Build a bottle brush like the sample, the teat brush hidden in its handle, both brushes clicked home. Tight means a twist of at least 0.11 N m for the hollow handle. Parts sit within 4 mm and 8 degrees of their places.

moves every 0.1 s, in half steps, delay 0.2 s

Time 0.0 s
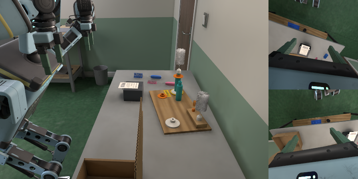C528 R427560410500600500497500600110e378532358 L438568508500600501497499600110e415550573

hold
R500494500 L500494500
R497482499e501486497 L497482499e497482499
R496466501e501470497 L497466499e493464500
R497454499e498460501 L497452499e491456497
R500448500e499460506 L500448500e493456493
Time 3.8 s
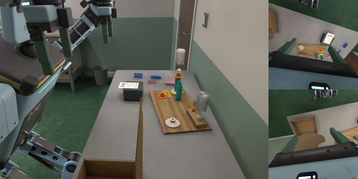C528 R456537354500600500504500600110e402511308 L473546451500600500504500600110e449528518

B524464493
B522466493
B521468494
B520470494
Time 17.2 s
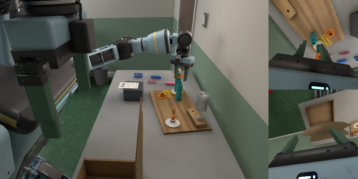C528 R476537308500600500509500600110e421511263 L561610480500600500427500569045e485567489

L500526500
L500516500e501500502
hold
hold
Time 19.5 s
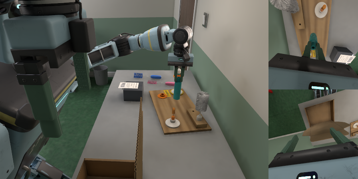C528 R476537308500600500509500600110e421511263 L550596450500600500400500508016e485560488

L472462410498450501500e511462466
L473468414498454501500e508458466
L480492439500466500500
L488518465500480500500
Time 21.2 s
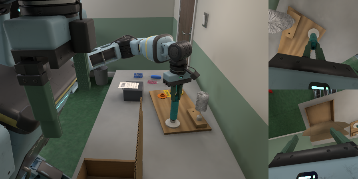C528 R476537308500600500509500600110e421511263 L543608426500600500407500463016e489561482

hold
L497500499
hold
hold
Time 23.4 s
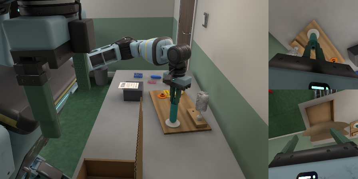C528 R476537308500600500509500600110e421512263 L542610426500600500453500588016e490564482

L501510502500618500500e499506503
L500510500499618498500e499502503
L502510499499618498500e498504504
L502510499499618498500e502508499
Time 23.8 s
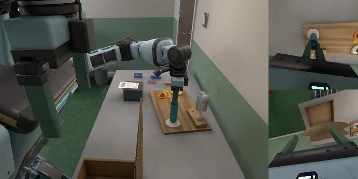C528 R476537308500600500509500600110e421511263 L542610426500600500539500592016e490565482

L502510499499620498500e499510503
L502510499499620498500e499510503
L502510499497618499500e499508503
L500510500498618501500e498506504
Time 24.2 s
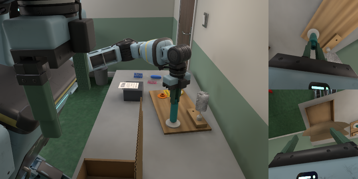C528 R476537308500600500509500600110e421511263 L543610426500600501592500538016e490566482

L499510498498620501500e498506504
L499510498498620501500
L499512498498618501500
L499512498498618501500
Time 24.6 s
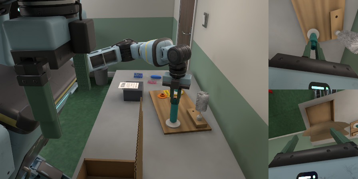C528 R476537308500600500509500600110e421512263 L543610426501600501582500443016e490567482

L500512500498620501500e498504504
L500512500498620501500
L498512501499618503500
L497512499501618502500
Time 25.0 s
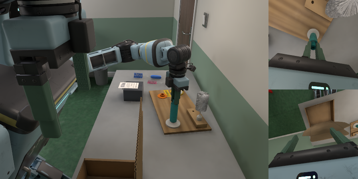C528 R476537308500600500509500600110e421511263 L543610426501600500518500402016e490567482

L498510501501610502500e502504499
L498506501499570503500e500498500
L498502501499526503513
L498500501
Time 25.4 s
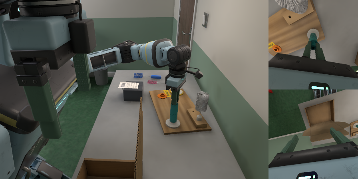C528 R476537308500600500509500600110e421512263 L543610425501600500439500421016e490568482

hold
hold
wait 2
L500500500500454500500
L500500500500406500500
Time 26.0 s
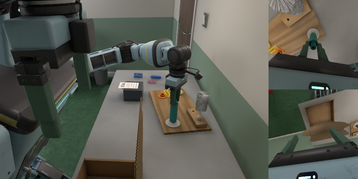C528 R476537308500600500509500600110e421512263 L543610426500600500437500422029e490568482

L500500500500390500500e500494500
L500500500500388500500
L500500500500388500500
L500502500501388502500e498498501
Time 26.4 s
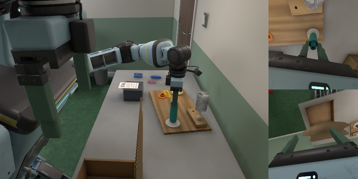C528 R476537308500600500509500600110e421512263 L543611426500600500488500401029e490568482

L500500500501388502500
L500500500500388500500
L500500500500388500500e500494500
L500500500501388502500
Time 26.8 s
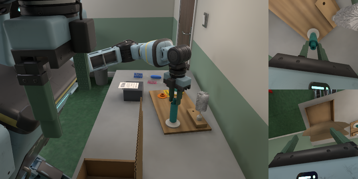C528 R476537308500600500509500600110e421511263 L543610426500600500574500433029e490568482

L500500500501390502500
L500500500500390500500e500494500
L500500500500388500500
L500500500500388500500
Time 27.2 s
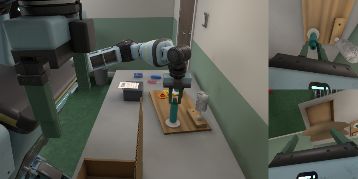C528 R476537308500600500509500600110e421511263 L543611426500600500600500501029e490567482

L500500500500388500500e502494499
L500500500500388500500
L500500500500388500500
L500500500501388502500e502494499
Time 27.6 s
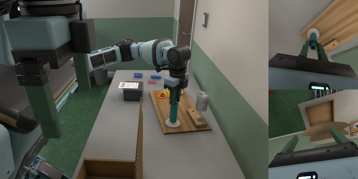C528 R476537308500600500509500600110e421511263 L543610426501600500557500582029e490565482

L500500500501390502500
Re500502500 L500500500500390500500e498492501
L500500500500388500500
L500498500500388500500
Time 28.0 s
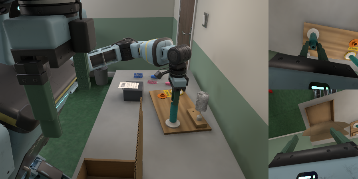C528 R476537308500600500509500600110e421511263 L543611426500600500477500597029e490564482

L500500500500388500500e497494502
L500502500500388500500
L500500500500388500500
Re500502500 L500500500500396500471e498492501
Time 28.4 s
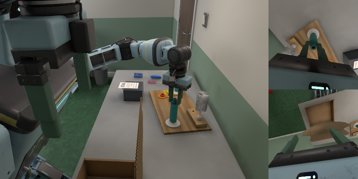C528 R476537308500600500509500600110e421511263 L543611426500600500411500546029e490563482

L500500500500436500500
L500498500500478500500
L500500500
hold
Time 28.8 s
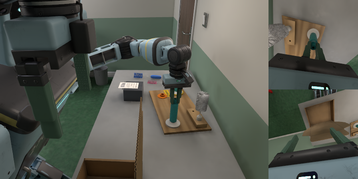C528 R476537308500600500509500600110e421511263 L543611426500600500401500488016e489562482

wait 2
L500504500
L500510500500508500500
L500510500500546500500
L500510500500590500500
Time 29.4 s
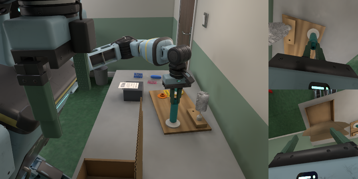C528 R476537308500600500509500600110e421511263 L543611426500600500401500490016e489563482

L500510500500610500500e499508503
L501510502500612500500e498506504
L501510502500612500500e499508503
L500510500500612500500e501510502
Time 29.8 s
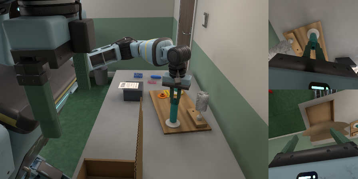C528 R476537308500600500509500600110e421511263 L543611426500600500420500560016e490564482

L500510500500614500500e502506499
L500510500500614500500e499506503
L500510500500614500500e501508502
L501510502500614500500e501506502
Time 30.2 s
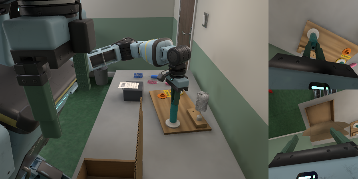C528 R476537308500600500509500600110e421511263 L543611426500600500482500598016e490564482

L501510502500612500500
L500510500500612500500
L500510500500614500500
L500510500500614500500e499506503
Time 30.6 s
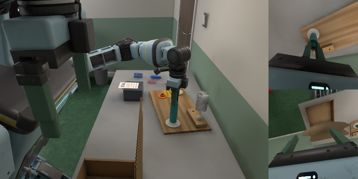C528 R476537308500600500509500600110e421511263 L543611426500600500561500579016e490565482

L500510500498614501500e500500500
L500510500498612501500
L500510500500612500500
L500510500500614500500
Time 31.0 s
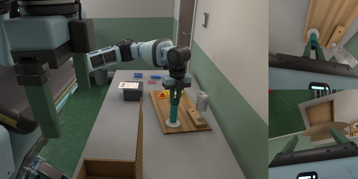C528 R476537308500600500509500600110e421511263 L543611426500600500600500496016e490566482

L500510500498614501500e502502499
L501510502498614501500
L500510500500614500500
L500510500500612500500
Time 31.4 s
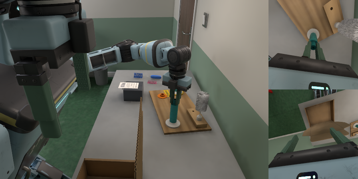C528 R476537308500600500509500600110e421511263 L543611426500600500563500422016e490567482

L500510500500614500500e499506503
L501510502498614501500e498504504
L501510502498612501500e498504504
L500510500500606500500e502506499
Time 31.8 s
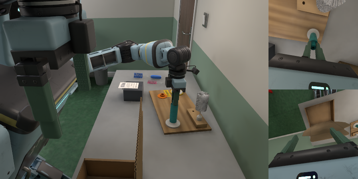C528 R476538308500600500509500600110e421512263 L543612425501600500493500400016e490568482

L500506500500566500500e502506499
L500502500500524500513
L500500500
hold
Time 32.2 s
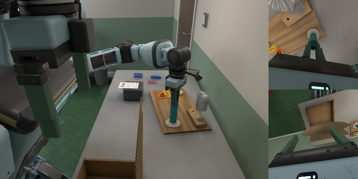C528 R476537308500600500509500600110e421512263 L543612426500600500438500422024e490569482

hold
hold
hold
L500500500500454500500
L500500500500406500500e498492501
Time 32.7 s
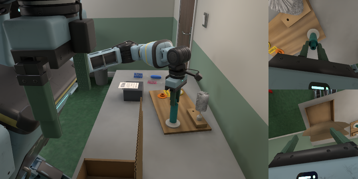C528 R476537308500600500509500600110e421512263 L543612425501600500437500422029e490568482

L500500500500390500500
L500498500500388500500
L500500500499388503500
L500500500500388500500e500496500
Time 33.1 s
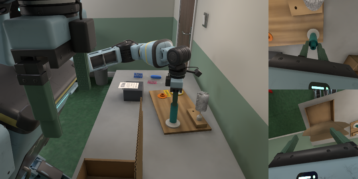C528 R476537308500600500509500600110e421511263 L543611425501600500488500401029e490567482

L500500500500388500500
L500498500500388500500
L501498502501388502500e498490501
L500500500501390502500
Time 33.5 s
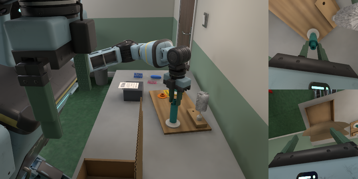C528 R476537308500600500509500600110e421512263 L543611425500600500574499433029e490568482

L500500500500388500500
L500502500500388500500
L500500500500388500500e498494501
L500500500500388500500
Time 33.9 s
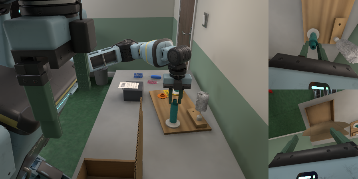C528 R476537308500600500509500600110e421512263 L543611426500600500599500512029e490567482

L500500500500388500500
L500502500501390502500e500496500
L500500500500390500500
L500500500500388500500e500494500
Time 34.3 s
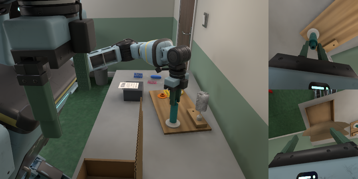C528 R476537308500600500509500600110e421511263 L543611426500600500557500582029e490565482

L500500500500388500500
Re500502500 L500498500500388500500e498492501
L500500500500388500500
L500500500500388500500
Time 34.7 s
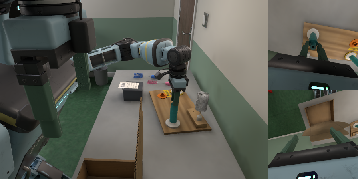C528 R476537308500600500509500600110e421511263 L543611426500600500476500597029e490564482

Re498500501 L500500500500388500500e498492501
L500500500500388500500
L500500500500390500500
L500500500500396500471e497494502
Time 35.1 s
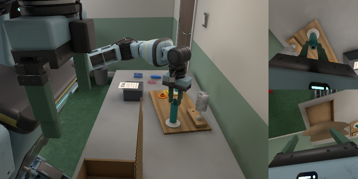C528 R476537308500600500509500600110e421511263 L543611426500600500417500555029e489563482

L500500500500436500500
L500500500500478500500
hold
L500500500
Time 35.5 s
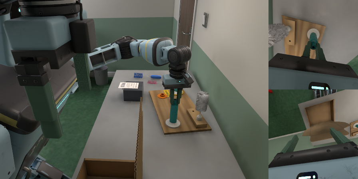C528 R476537308500600500509500600110e421511263 L543611426500600500401500488017e489562482

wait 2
L500506500
L500510500500508500500
L500510500500546500500
L500512500500590500500
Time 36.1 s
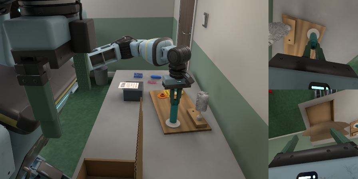C528 R476537308500600500509500600110e421511263 L543611426500600500401500488016e489562482

L500512500500610500500e499508503
L500512500500612500500e502502499
L500512500500612500500e499506503
L500512500500614500500e501510502
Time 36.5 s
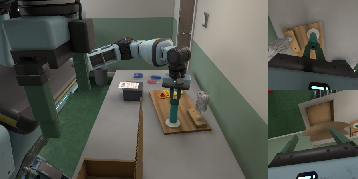C528 R476537308500600500509500600110e421511263 L543611426501600500414501551016e489563482

L501512502500614500500e501510502
L500514500501614502500e503512501
L500516500500612500500e499510503
L501518502500612500500
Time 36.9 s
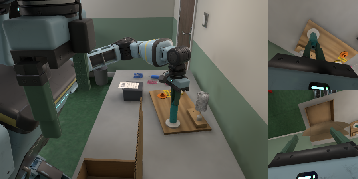C528 R476537308500600500509500600110e421511263 L543612425501600500481500598016e490565482

L501522502501614502500
L499526503501614502500
L499528503500614500500e499512506
L499532503500614500500e499510503
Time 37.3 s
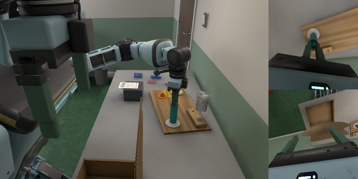C528 R475537308500600500509500600110e421511263 L543612425501600500561500579016e490566482

L499534503501614502500e501514502
L501538502501612502500e499514503
L499538503501612502500
L502532503501614502500
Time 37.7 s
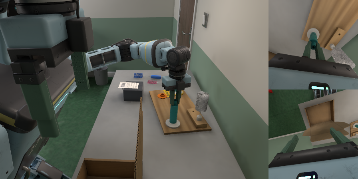C528 R475537308500600500509500600110e421511263 L543612425501600499599499516016e490566482

L502532503501614502500
L502532503500612500500e497514507
L502532503500614500500e499510503
L502532503500614500500e501514502
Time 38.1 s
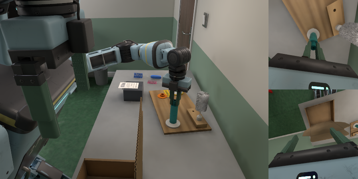C528 R475537308500600500509500600110e421512263 L542613425500600500571500429016e490568482

L501532502500614500500e499512503
L501532502500614500500e497514507
L502532503500616500500e497516507
L501532504501608502500e499514503
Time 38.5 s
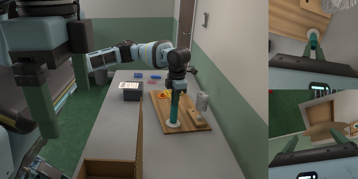C528 R475537308500600500509500600110e421512263 L542613425501600500495500400016e490568482

L502532503501568502500e498512504
L502530503501526502500
L501522504
L501514504
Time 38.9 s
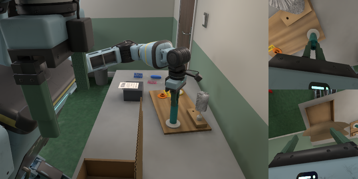C528 R475537308500600500509500600110e421511263 L543613425501600500439500421016e490568482

L501506504
L499502503
L499500503
hold
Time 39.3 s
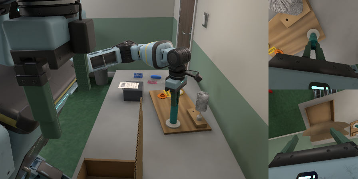C528 R476537308500600500509500600110e421511263 L543613425500600500437500422016e490568482

hold
hold
L500500500500500500522
hold
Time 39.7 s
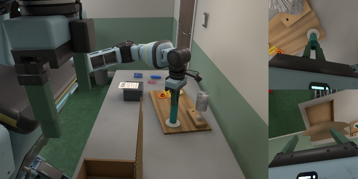C528 R476537308500600500509500600110e421511263 L543613426500600500437500422016e490568482

hold
hold
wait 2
L497474502500498500500
L490450510500492500500
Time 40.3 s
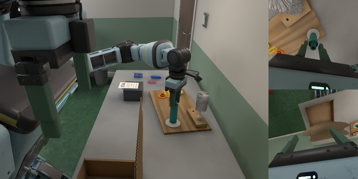C528 R476537308500600500509500600110e421511263 L543613426500600500437500422038e490568482

L467460537500472500503
L445488564500452500505
L444512584498440501500e441508580
L455524589498434501500e437512575
